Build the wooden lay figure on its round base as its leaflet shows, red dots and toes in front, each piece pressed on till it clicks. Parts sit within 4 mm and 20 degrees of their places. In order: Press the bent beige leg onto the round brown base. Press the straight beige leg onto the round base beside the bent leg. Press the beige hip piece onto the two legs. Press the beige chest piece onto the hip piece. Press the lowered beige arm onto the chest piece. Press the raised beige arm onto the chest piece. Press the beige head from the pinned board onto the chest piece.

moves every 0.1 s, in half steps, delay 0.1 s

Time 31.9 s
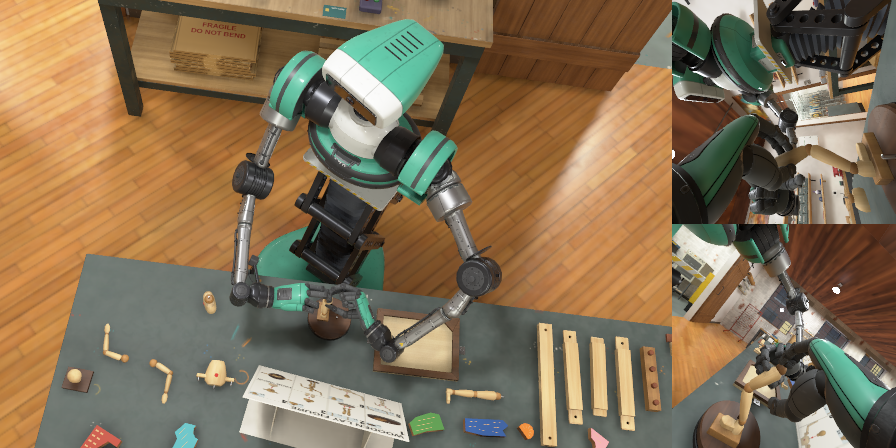C563 R539971426570571500571430500054t515514624i524582625m507583625r490540566l479539559e490945504 L548975428405519524486541410017t515472624i523441625m506439625r490457556l478458551e636913424

R500516500i499496500m500494501e492496502
R502516499i499495500m500493501e489494499 L498498501500500500500
R502518501e492496500 L498498501
R502518501i499494500m500491500
Rm500490500
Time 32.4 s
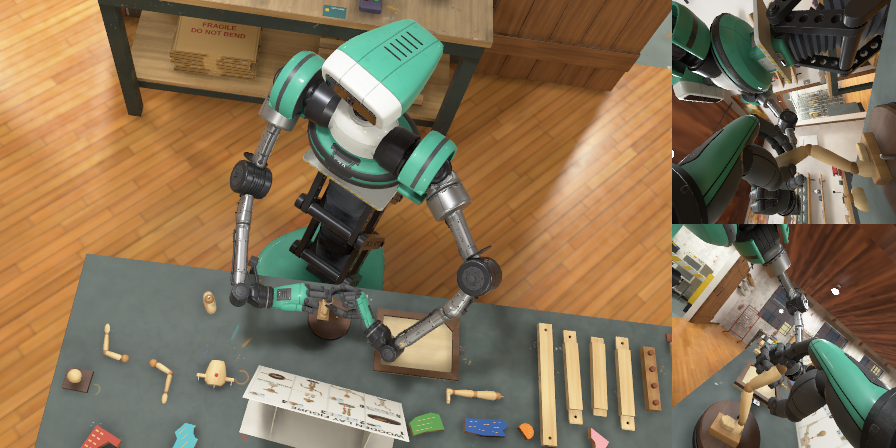C563 R539972426571570500570429500054t515514624i524582626m506584626r490540566l479539559e489944503 L548975428405520524486541410017t515472624i523441625m506439625r490457556l478458551e636913424

R502500499501500502500i499493499m500489499 L502500499
R502500499501500504500i499492499m500488499
hold
R500506500m500491499 L502500499
hold
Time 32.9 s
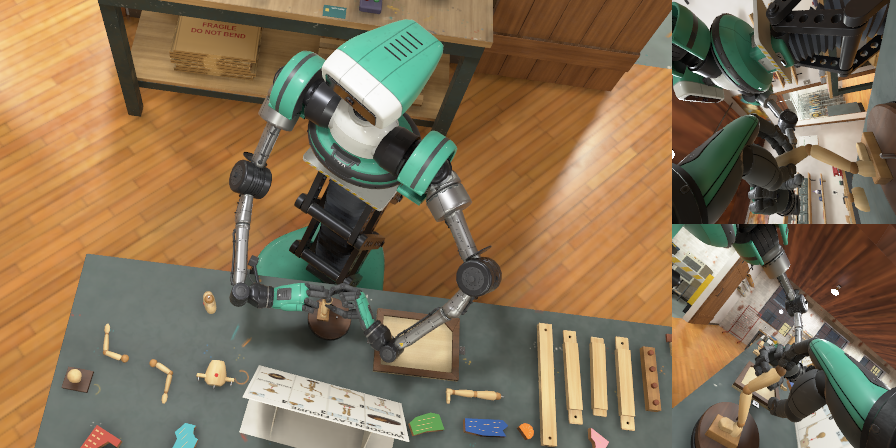C563 R539971426571570500570429501050t515514624i524578625m507580626r490540566l479539559e489944504 L548975428405519524486541410017t515472624i523441625m506439626r490457556l478458551e636913424

Rm500492498
R500508500501500504500i500498500 Lt502486496i499506498m500506498
Lt500499500i500501500m500501500
Ri500499500 Lt500501500i500499500m500499500
R500508500501502504500 Lt500501500i500498500m500499500
Rm499493498 Lt500501500i500498500m500498500
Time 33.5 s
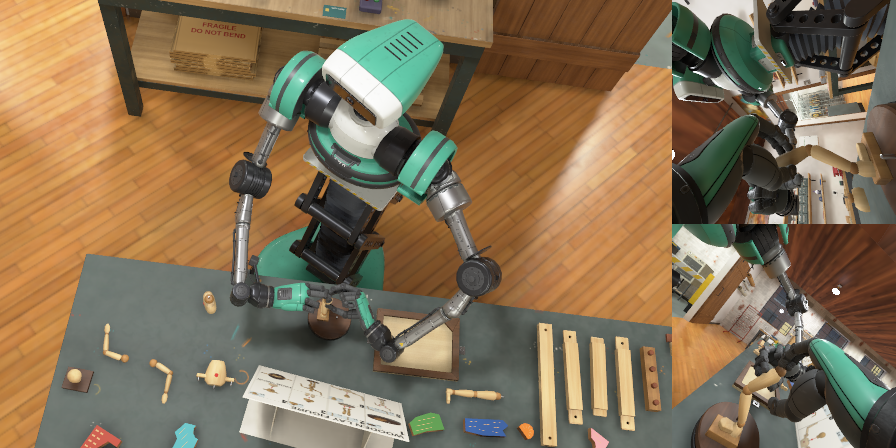C563 R539971426571571500571429500049t515514624i524577625m507579625r490540566l479539559e488944504 L548975428405519524486541410020t515474625i523440625m507438626r490457556l478458551e636913424

R500508500501500504500i499500501 Lt500502500i500497500m500497500
Ri499501501 Lt500507499i500491500m500491499r500501502l500501501
Rm500493499 Lt500511499i500487500m500487499r500502506l500502505
Ri500501500 Lt500507500i500489500r500501504l500501504
Lr500503504l501501506
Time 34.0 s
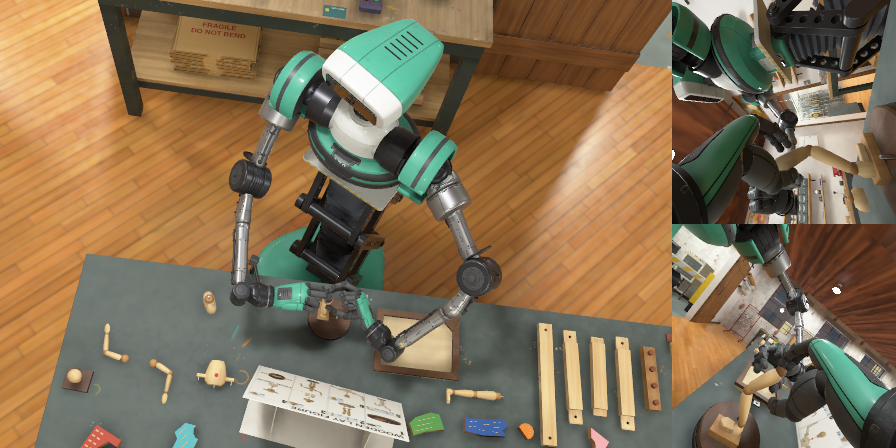C563 R539971426570571500571430500050t515514624i523578626m506579625r490540566l479539559e488944504 L548975428405519524486541410040t515482624i523428625m507427625r490458560l478460554e636913424

Ri500501500 Li501497500r500502504
Rm500493499 Lr500501505l501501504
Ri500501500 Ll500500502
Ll500500501
R500500500
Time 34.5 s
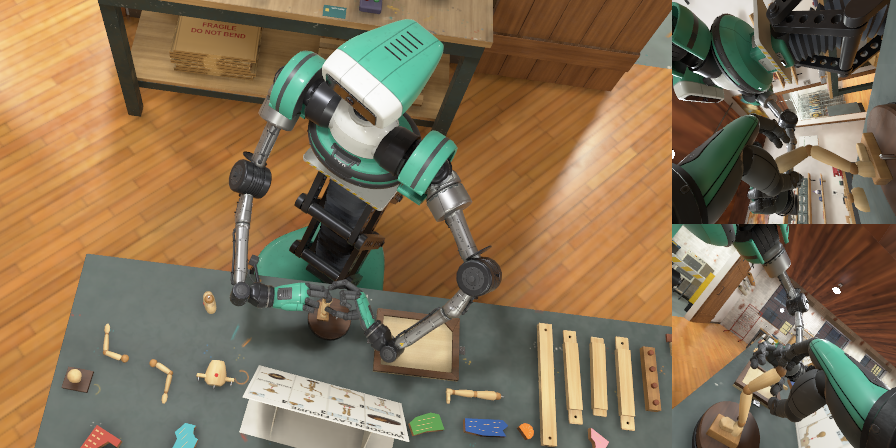C563 R539971426570571500571430500050t515514624i524579626m506579625r490540566l479539559e488944504 L548975428405519524486541410045t515483624i524424625m507423625r490460566l479461559e636913424

R498488501
R494470500
R492454500m500498500
R492456500m500505501
R496476501m500506501
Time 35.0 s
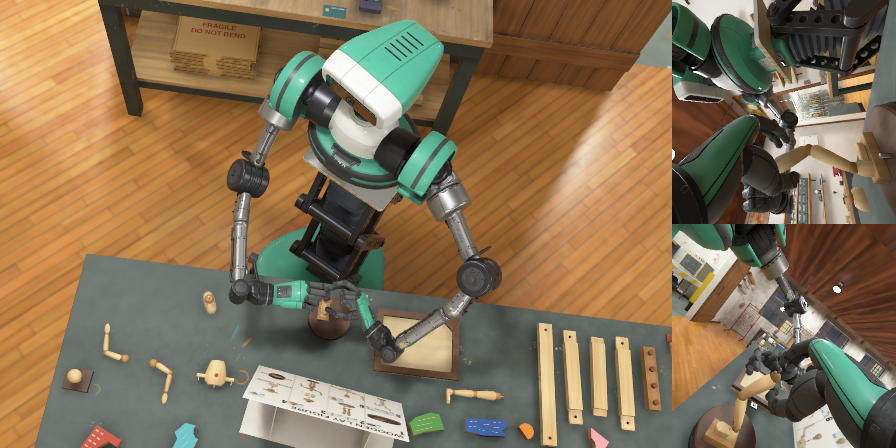C563 R538964426569572500572431500047t515514624i524579626m506573624r490540566l479539559e486943505 L548975428405519524486541410045t515483624i524424625m507423625r490460566l479461559e636913424

Rm500505501
hold
Rm500501500
L512496497t500502500i500497500m500497500
L537490492
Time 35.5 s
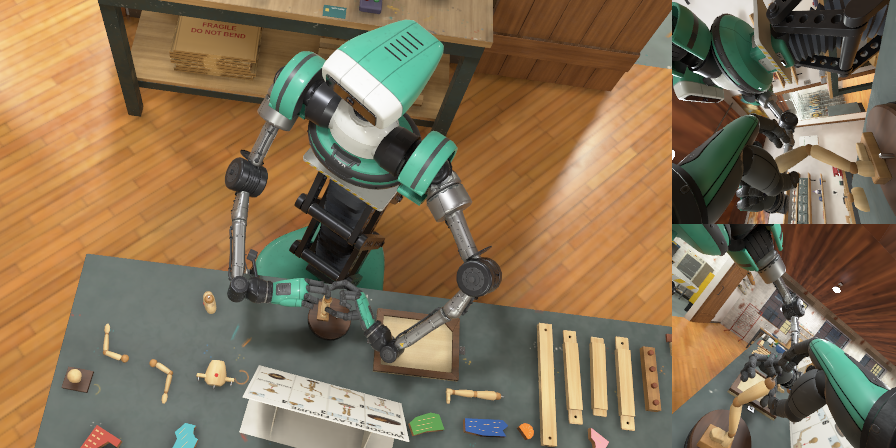C563 R538963426570572500572430500050t515514624i524579626m506579625r490540566l479539559e486943505 L549975428405519524486541410046t515484624i524423625m507423625r490460566l479461559e637913425

R500498500 L553484475498498501500
R500498500 L549476451498494499500
L527468426496490499500
L502464410493486498500
L484462405491484498500
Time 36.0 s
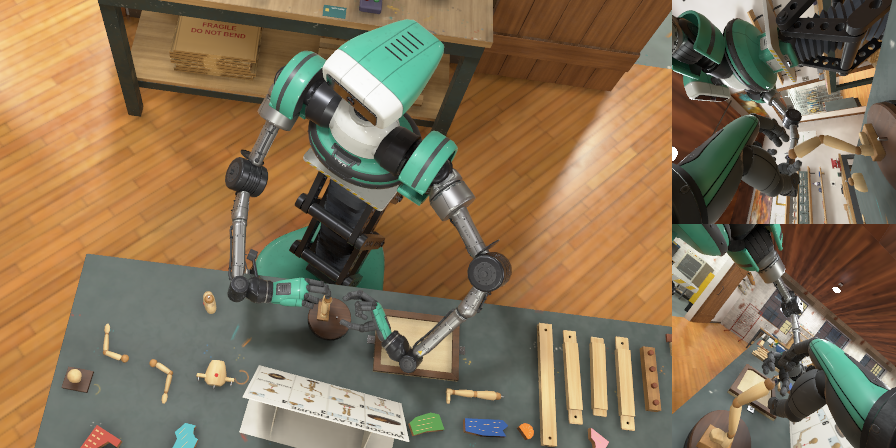C563 R538962426569572500572431500050t515514624i524579626m506579625r490540566l479539559e486943505 L558968413404521517492538408049t514485624i524421625m507421625r490460566l479461559e642910427

L470462407489482499500e477488486
R498498501 L461460411488480501500
L454458415486478502500
L447456421484474502500
L437452430482472503500
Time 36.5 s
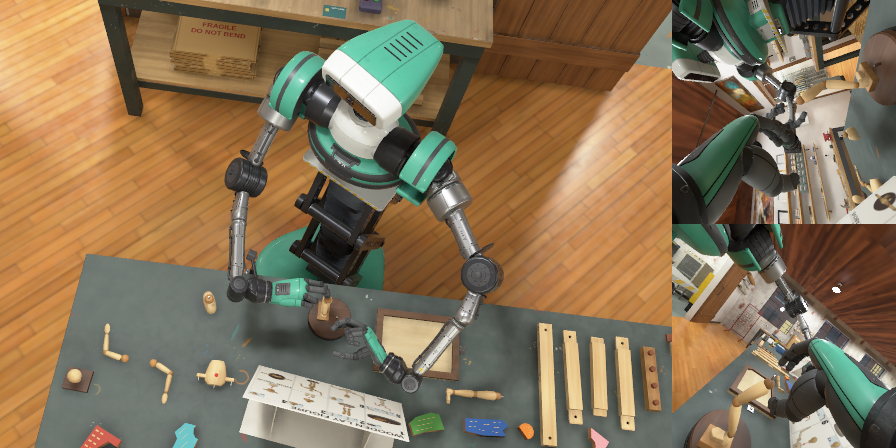C563 R537962426570572500572430500050t515514624i524579626m506579625r490540566l479539559e485943505 L548957389402521497509528404050t514485624i524421625m507421625r490460566l479461559e636908423

R500498500 L433448438483470505500
L431442445483468507500
L432438450483468507500e497480497
R501498502 L435434454483466507500e502478499
L440430456486464508500e504482501
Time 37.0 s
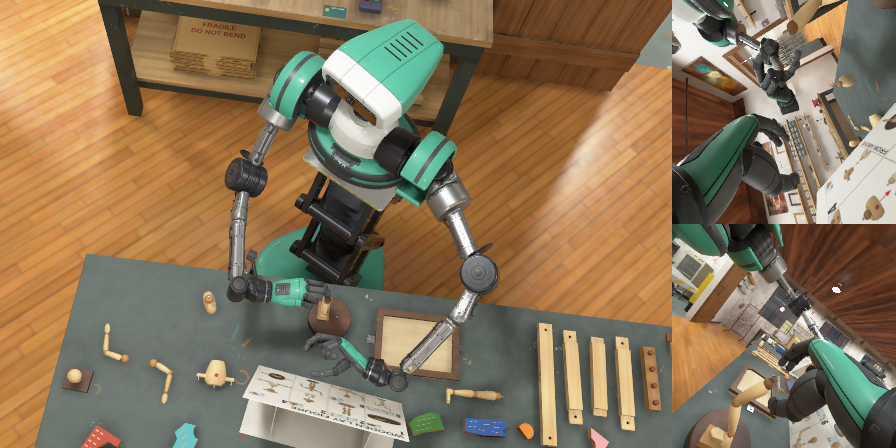C563 R537962426570572500572430500050t515514624i524579626m506579625r490540566l479539559e485943505 L530941373406513467534515407050t514485624i524421625m507421625r490460566l479461559e634903422

L448428456488464510500e504486501
R500498500 L457420456491464511500
L465422456494462510500
L475420455496462509500
R500498500 L485422454499462511500
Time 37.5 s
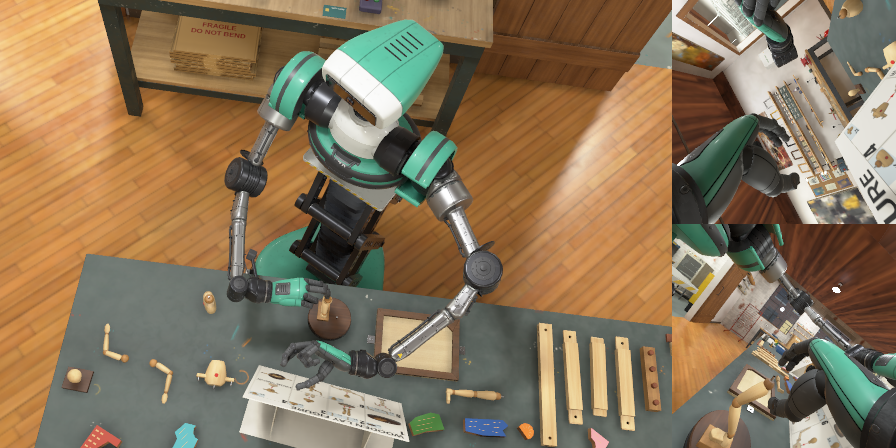C563 R537962426570572500572430500050t515514624i524579626m506579625r490540566l479539559e485943505 L520921360421503438562513422050t514485624i524421625m507421625r490460566l479461559e635900422

L495424452501462512500
R500498500 L505428449503464512500
L513430449507464510500
R500498500 L521436449509464510500
L528444451511464509500
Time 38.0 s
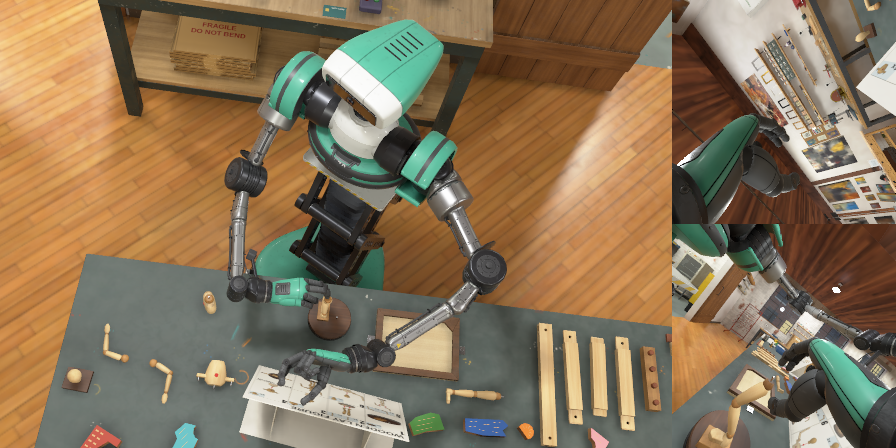C563 R537962426570572500572430500050t515514624i524579626m506579625r490540566l479539559e485943504 L522902345446500416581524447050t514485624i524421625m507421625r490460566l479461559e636901423

R499498502 L533452454511468511500
L534460457513472511500
R500498500 L534468464513476509500
L536474465512476507500e483566505
R500498500 L543478461515474508500e474572505
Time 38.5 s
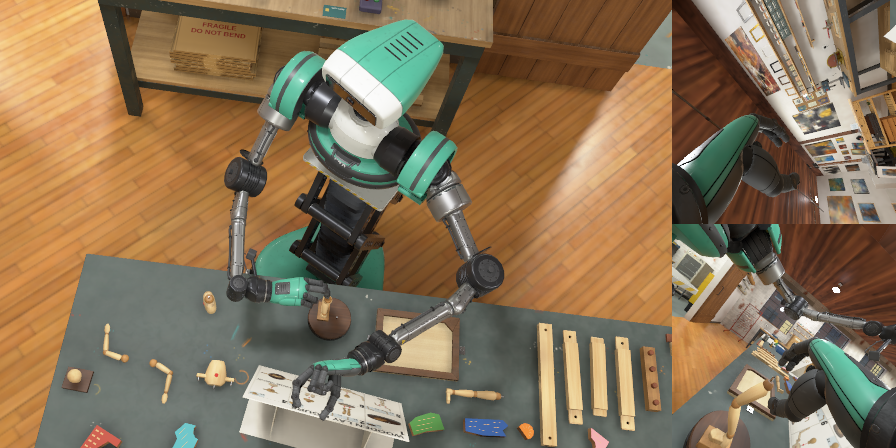C563 R537961426570572500572430500050t515514624i524579626m506579625r490540566l479539559e485943505 L532892334468507406589536472050t514485624i524421625m507420625r490460566l479461559e634912423

L553482458519472509500e472562506
L561484458520472513500
L564488461522472513500
R500498500 L567498465524472512500
L567504471524472512500
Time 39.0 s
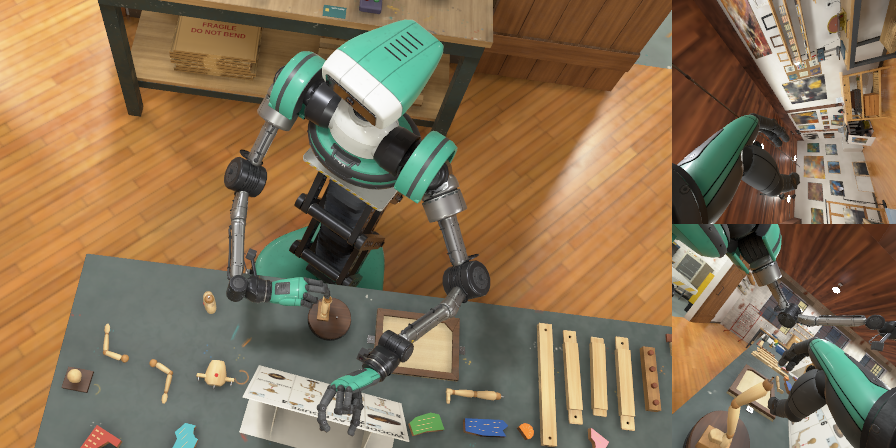C563 R537961426570572500572430500050t515514624i524579626m506579625r490540566l479539559e485943505 L549891324489524404588548502050t514485624i524421625m507420625r490460566l479461559e630923425

L568512475527474513500
L569516479527474513500
L570522483528476511500
R501498502 L570528489528478511500
L573534492528478513500
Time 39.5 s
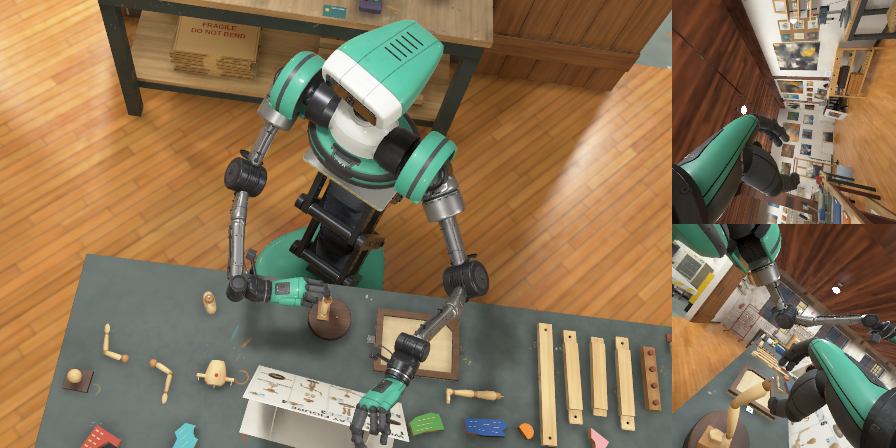C563 R537961426570572500572430500050t515514624i524579626m506579625r490540566l479539559e485943505 L568898319505548412578553533050t514485624i524421625m507420625r490460566l479461559e632925426

R500498500 L572540497528478513500
L571546501530480512500
L572550507530480512500
L574554511531480514500
R499498502 L573558515531482514500
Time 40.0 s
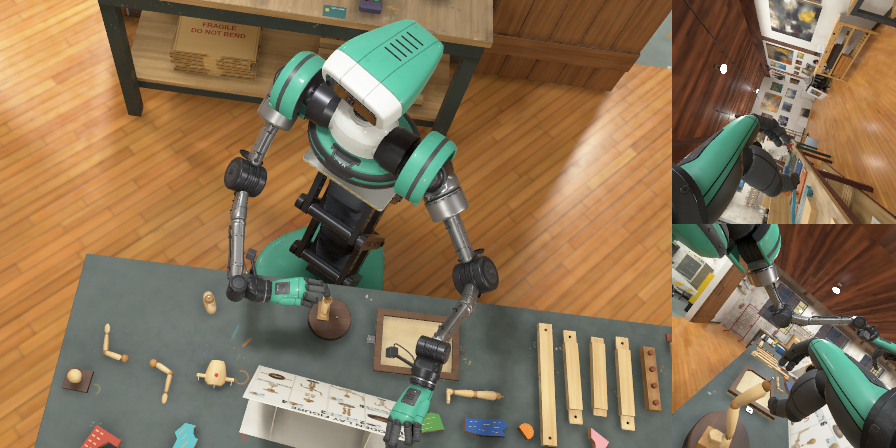C563 R537961426570572500572430500050t515514624i524579626m506579625r490540566l479539559e485943505 L588911320512570430563549560050t515485624i524421625m507420625r490460566l479461559e640926430

L572562521533482514500e534508524
R500498500 L573564525533482514500e532510526
L573568530531484514500
R500498500 L574568534528484513500
L570570537528484513500
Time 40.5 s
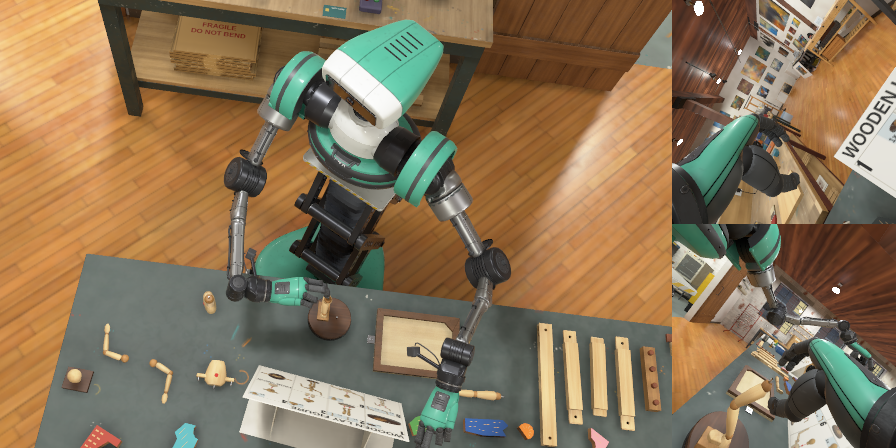C563 R537960426570572500572430500050t515514624i524579626m506579625r490540566l479539559e485943505 L607929328510588453547538580050t515485624i524421625m507420625r490460566l479461559e649928438

L569570539528486511500
R500498500 L568570541528486511500
L566570544525486510500
R498498501 L566570544524486510500
L565572546521488509500
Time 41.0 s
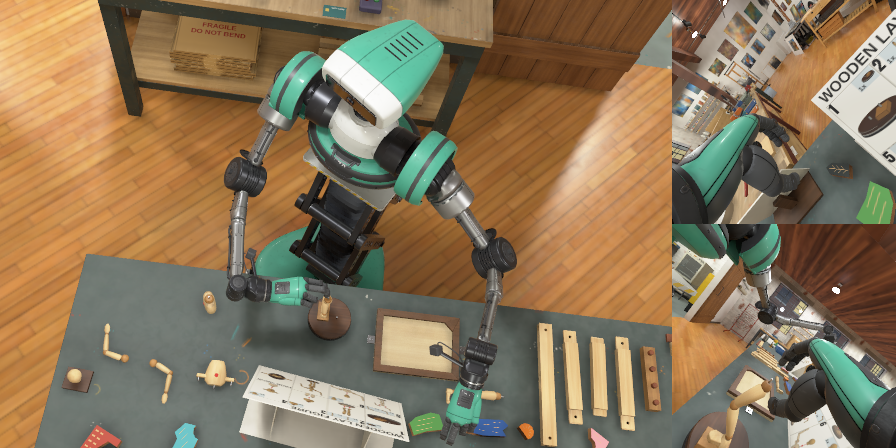C563 R537960426570572500572430500050t515514624i524579626m506579625r490540566l479539559e485943505 L624948339504597475533522592050t515485624i524421625m507420625r490460566l479461559e655935449

L565572548519488509500
R500498500 L565570548519488507500
L565570548519488507500
R500498500 L567568548516488506500
L567568548514488505500
